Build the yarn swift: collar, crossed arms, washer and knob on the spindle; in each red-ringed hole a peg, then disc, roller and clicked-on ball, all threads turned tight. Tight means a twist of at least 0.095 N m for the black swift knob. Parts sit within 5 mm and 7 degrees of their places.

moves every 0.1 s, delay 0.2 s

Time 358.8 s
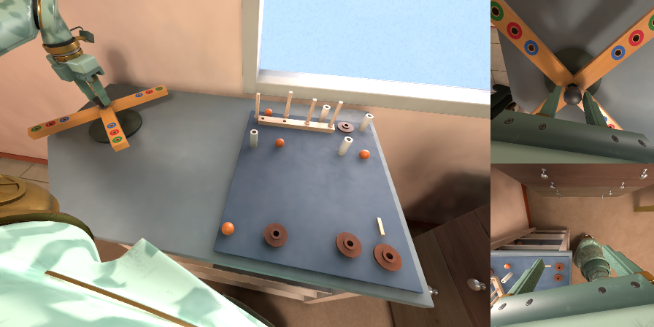C552 R612545250500600500504500400110e621514182 L391585377499600500596501474041e379534305 E530552

L499499500500443500500
L500500500500442499500
L500500499501442500500
L500499499500442500500
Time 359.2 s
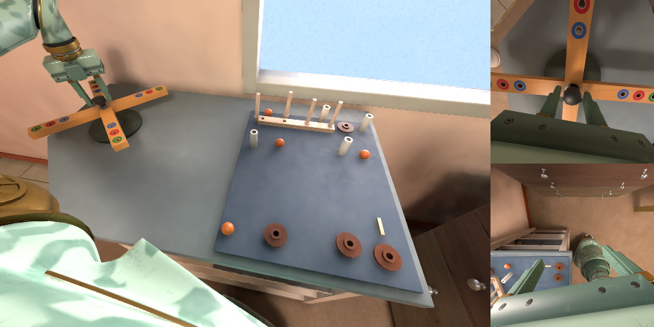C552 R612545250500600500504500400110e621514182 L390585377499600499584501554041e379534305 E530552

L500499499500443500500
L500500500500443499500
L500500500500443500500
L500499500500442500500
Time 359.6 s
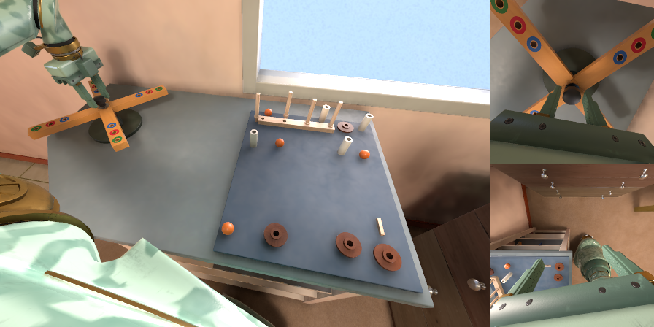C552 R612545250500600500504500400110e621514182 L391585376499600500518501598041e379534305 E530552

L500499499501442500500
L500500499501443500500
L500500499500443499500
L500500500500442499500
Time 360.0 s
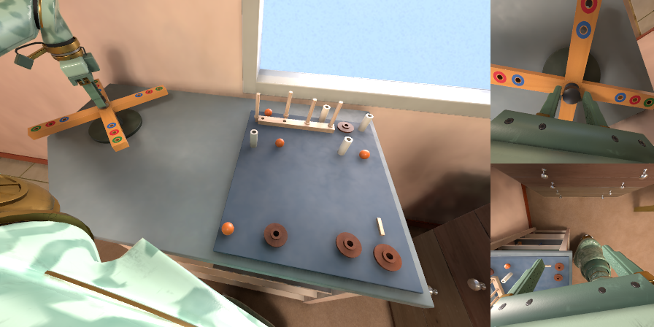C552 R612545250500600500504500400110e621514182 L391585376499600500439499579041e379534305 E530552

L500500500500442500500
L500499500500443500500
L500499499500461500500
hold
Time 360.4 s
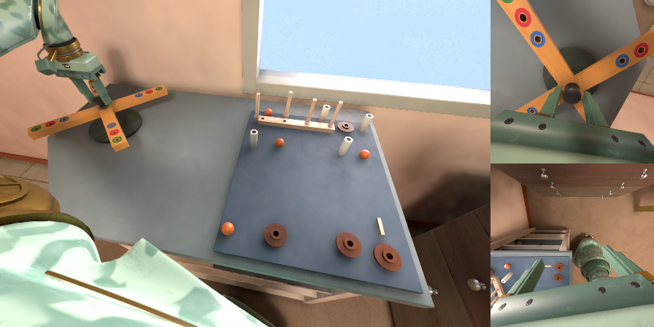C552 R612545250500600500504500400110e621514182 L391585376499600499400499508041e379534305 E530552

L500500500501497500500
hold
hold
hold
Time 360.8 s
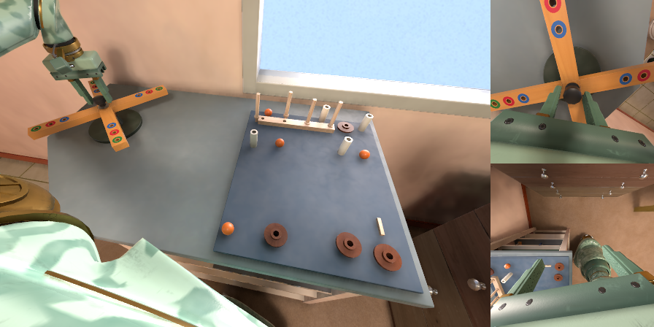C552 R612545250500600500504500400110e621514182 L391585376499600500401499483041e379534305 E530552

hold
hold
L500499500
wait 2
L500500500500500500486
L500500499500504500500
L500500499499523500500
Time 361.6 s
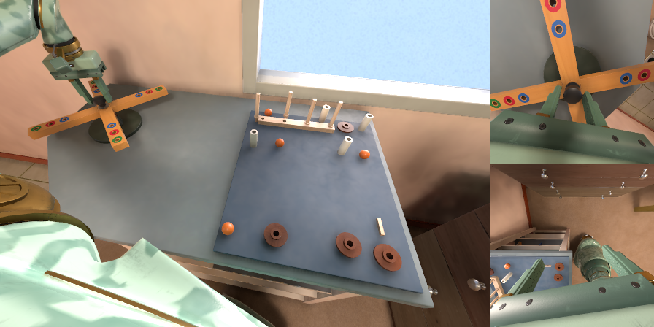C552 R612545250500600500504500400110e621514182 L391585377499600500401499484041e379534305 E530552

L500500499499544500500
L500500499500555500500
L500500499500558500495
L499500499499558501500
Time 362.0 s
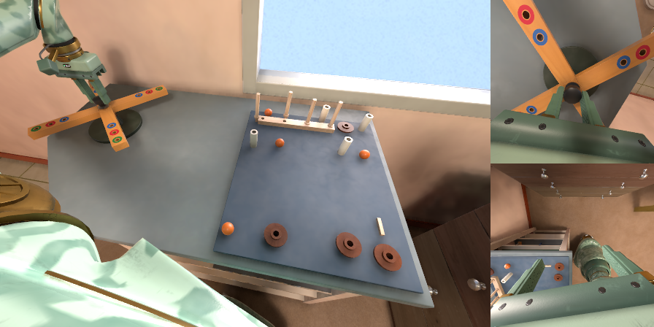C552 R612545250500600500504500400110e621514182 L391585377499600500403499525031e379534305 E530552

L499500500500558501500
L499500500500558501500
L498500500500557501500
L498500500500558501500
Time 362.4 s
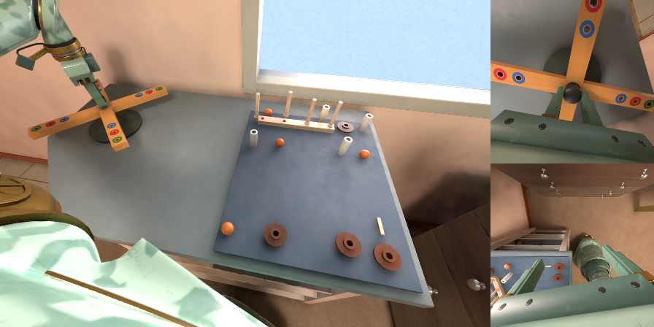C552 R612545250500600500504500400110e621514182 L391585377500600500453500588031e379534305 E530552

L498500501500558501500
L498500501500558501500
L498500501500557501500
L498500502501558501500
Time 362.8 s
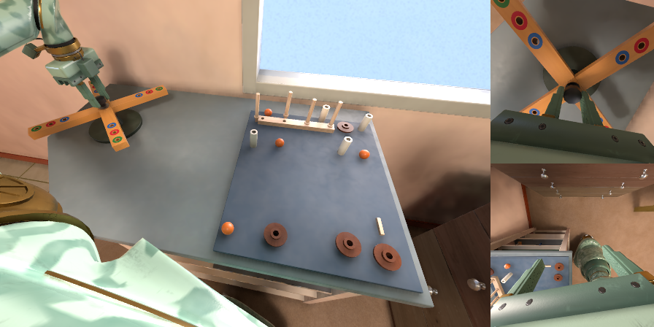C552 R612545250500600501504501400110e621514182 L391585376500600499534501594031e379534305 E530552

L498500502501558501500
L498499502501558501500
L498499503501558501500
L499499503501557501500
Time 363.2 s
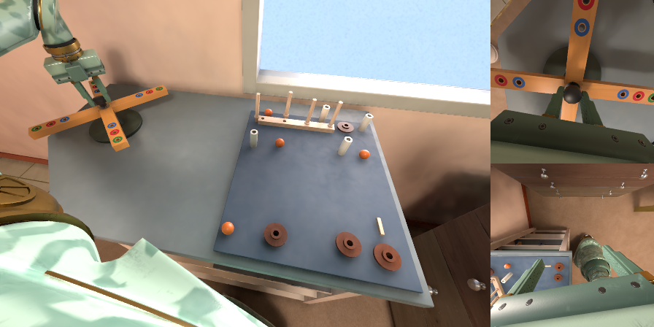C552 R612545250500600501504501400110e621514182 L391585376500600499592500538031e379533305 E530552

L499499503501557501500
L500499503501557501500
L500499503502558501500
L500499503501558500500
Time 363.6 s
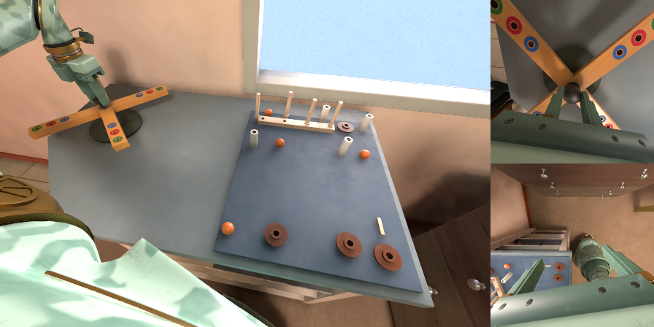C552 R612545250500600501504501400110e621514182 L391586376500600498591500458031e379534305 E530552

L501499503501557500500
L501499503502558500500
L501499502501558500500
L502499502501558500500
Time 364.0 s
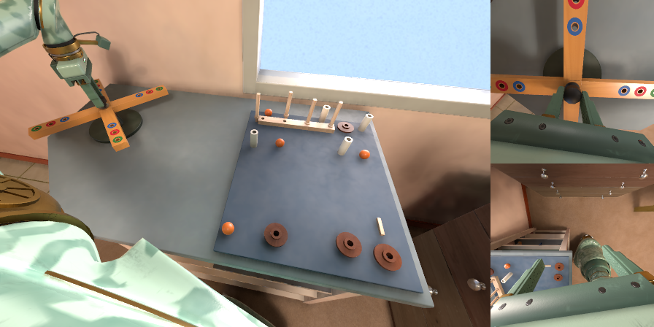C552 R612545250500600500504501400110e621514182 L390586376499600498540499408031e379534305 E530552

L502499501501557500500
L502499501501557500500
L502499501500554500510
L502499500500535500500
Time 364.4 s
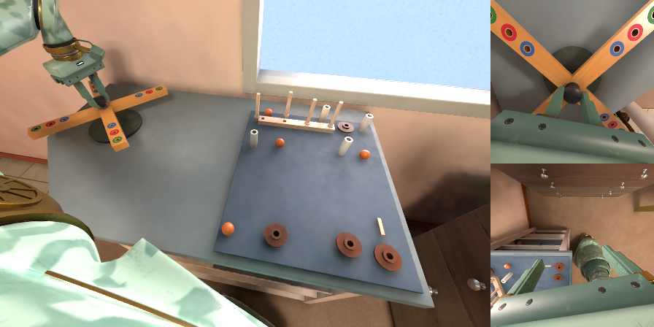C552 R612545250500600500504500400110e621514182 L390586376499600499451499413031e379533305 E530552

L501499500501514500500
hold
L500499500500496499500
L500500500500477499500
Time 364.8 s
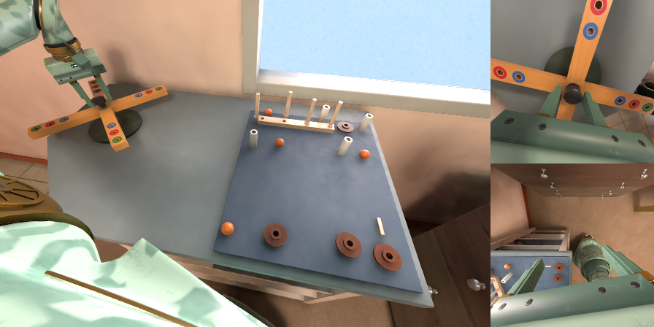C552 R612545250500600500504500400110e621514182 L390586376499600500419499441041e379533305 E530552

L500500500500456500500
L500499500500445500500
L500499500501442500500
L499499500501442500500
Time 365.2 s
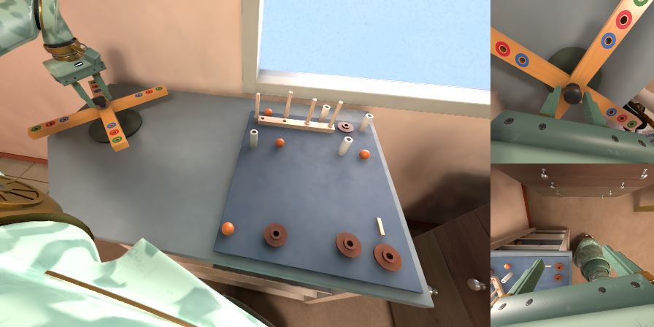C552 R612545250500600500504500400110e621514182 L390586376499600499450499413041e379533305 E530552

L500499500500442500500
L500500500500442499500
L500500500501443500500
L499500499501443500500
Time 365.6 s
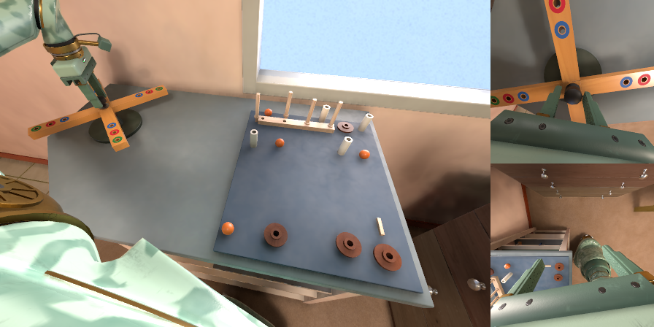C552 R612545250500600500504500400110e621514182 L391585377499600499531500405041e379534305 E530552

L500499499500442500500
L500499500500442499500
L500500500500442499500
L500500499501442500500
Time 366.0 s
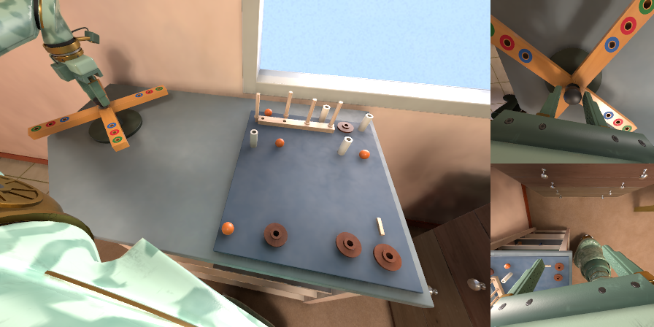C552 R612545250500600500504500400110e621514182 L390585376499600499591500459041e379533305 E530552

L500499499500443500500
L500499500500443500500
L500500500500442500500
L500500500500442500500
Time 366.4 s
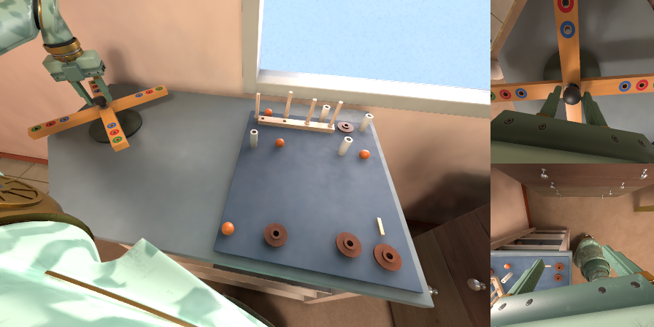C552 R612545250500600500504500400110e621514182 L390585376499600500596501530041e379533305 E530552

L500499499501443500500
L500499499501442500500
L499500499500442500500
L500500500500442499500
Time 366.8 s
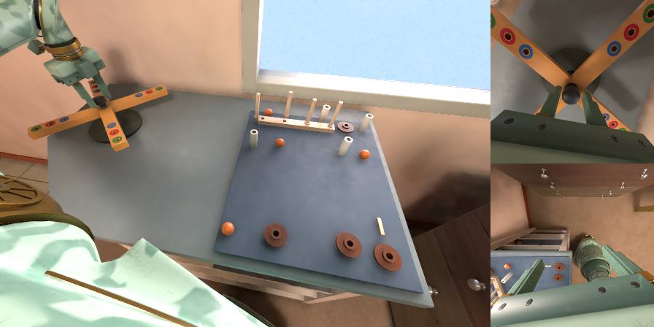C552 R612545250500600500504500400110e621514182 L391585376499600500533500594041e379533305 E530552

L500500500500443499500
L500499499500443500500
L500499499500442500500
L500499500501442500500
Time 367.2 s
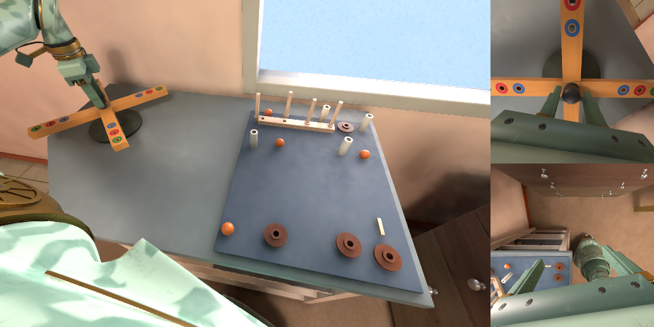C552 R612545250500600500504500400110e621514182 L390586376499600499453500588041e379533305 E530552

L499500500501443499500
L500500499500443499500
L500500499500446499500
L500500500500465500500
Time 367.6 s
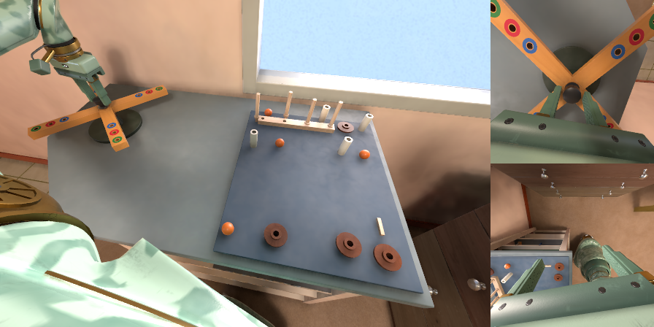C552 R612545250500600500504500400110e621514182 L390585376499600500403499525041e379533305 E530552

hold
L500499500500498500500
hold
hold
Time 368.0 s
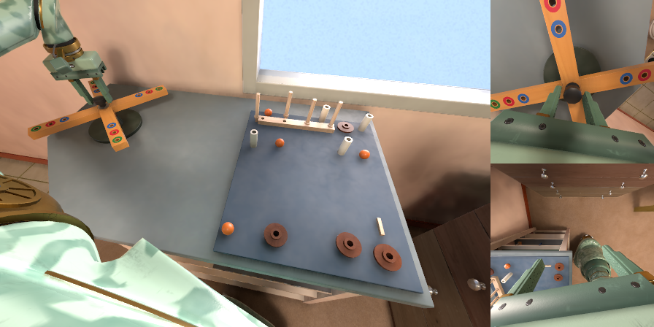C552 R612545250500600500504500400110e621514182 L390585376499600500401499483041e379533305 E530552

L500500499500500500486
L500501499500504500500
L500501499500523500500
L500501499500544500500
L500501500500555501494
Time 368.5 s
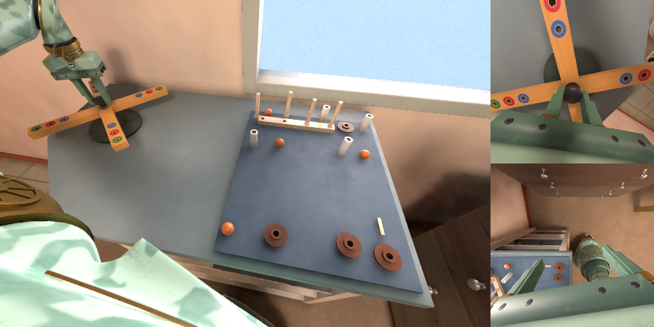C552 R612545250500600500504500400110e621514182 L390585376499600500401499485032e379533305 E530552

L500501500500558501500
L499501500500559501500
L499500500500559501500
L499500500500558501500
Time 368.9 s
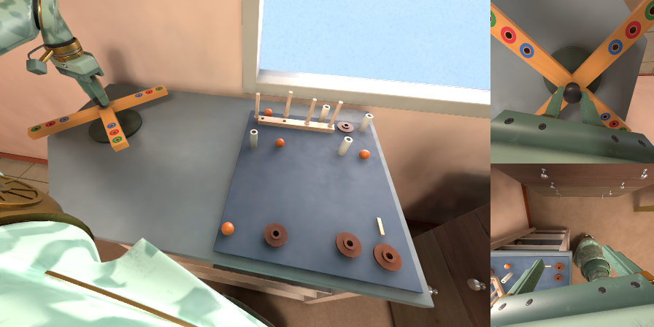C552 R612545250500600500504500400110e621514182 L391586376500600500415500553031e379533305 E530552

L498500500500557501500
L498500501500558501500
L498500501501558501500
L498500501501558501500
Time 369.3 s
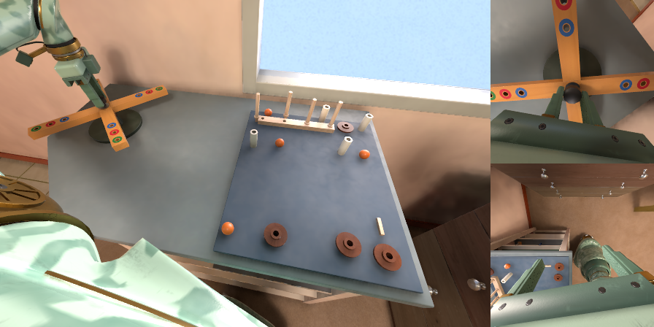C552 R612545250500600500504500400110e621514182 L391586376500600499482501598031e379533305 E530552

L498500501501558501500
L498500502501558501500
L498500502501559501500
L499500503501558501500e500504501
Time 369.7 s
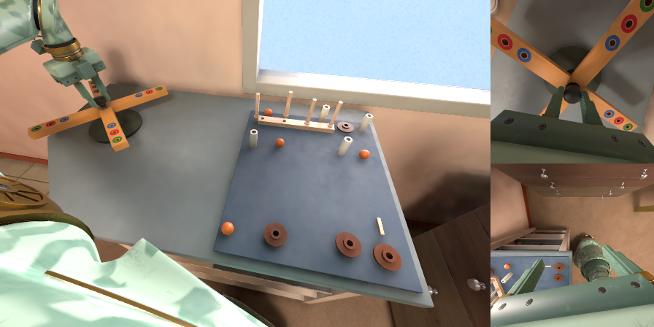C552 R612545250500600500504501400110e621514182 L391586376500600499560501580031e379532305 E530552

L499500503501557501500
L499500503501558501500
L499500503501558501500
L500500503501558500500
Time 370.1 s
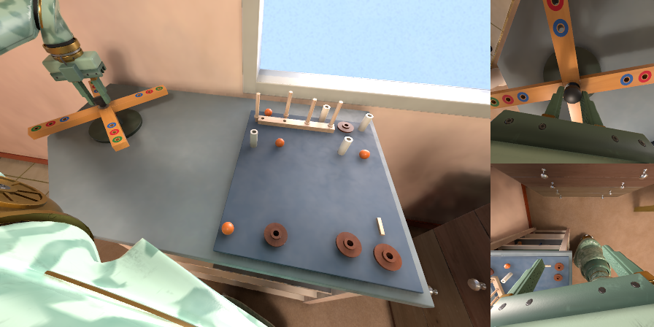C552 R611545250500600500504501400110e621514182 L390585376500600498600500509031e379533305 E530552

L500500503501558500500
L500500503501558500500
L501500503501558500500e500501500
L501500502501558500500
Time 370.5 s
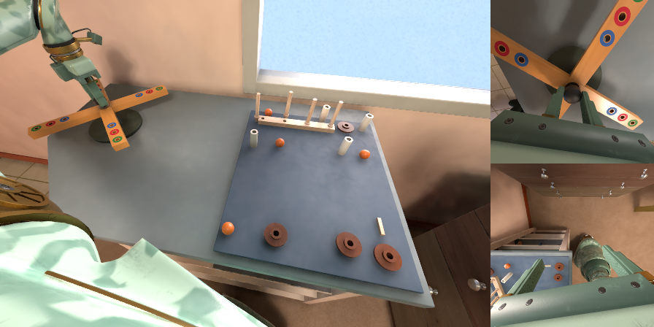C552 R612545250500600501504501400110e621514182 L390586376499600498580499440031e379533305 E530552

L501500502501558500500e499501500
L502500502501558500500
L502500502501558500500
L502499501500559500500
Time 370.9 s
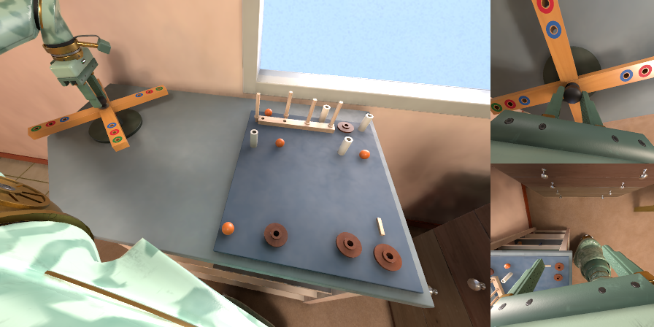C552 R612545250500600500504500400110e621514182 L390586376499600499500499400031e379532305 E530552

L502499501500555500510
L501499501500537500500
hold
L500500499500504500500
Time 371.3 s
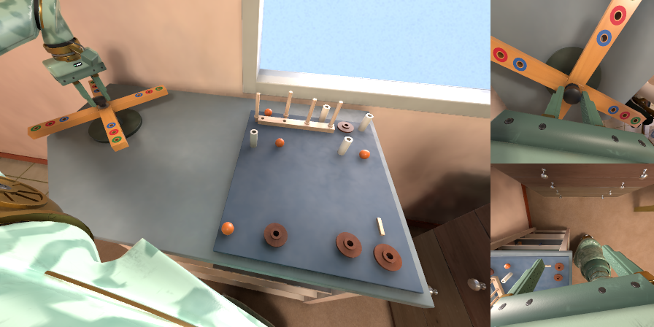C552 R611545250500600500504500400110e621514182 L390586376499600499429499429035e379533305 E530552

L499500500500497500500
L499500500501477500500
L500500500501456499500
L500499499500445499500
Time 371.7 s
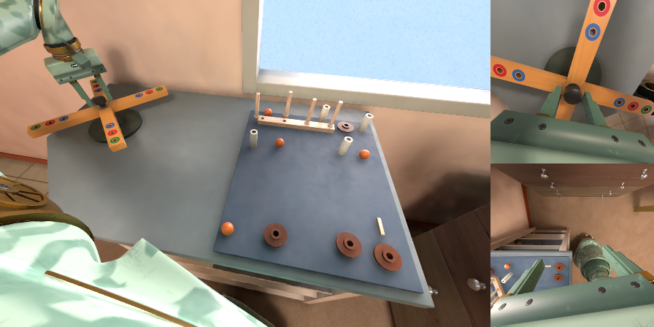C552 R611545250500600500504500400110e621514182 L390586376499600499421499439041e379533305 E530552

L500499499500443499500
L500500500500442500500
L500499500500443500500
L500499500501442500500
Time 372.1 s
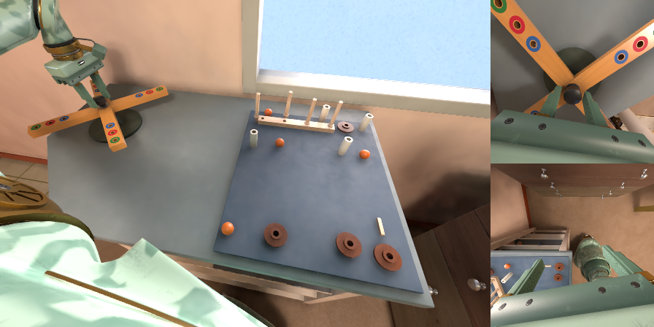C552 R611545250500600500504500400110e621514182 L390586376500600499480499402041e379533305 E530552

L500499500501442500500
L500499499500443500500
L500500499500443499500
L500500500501443499500
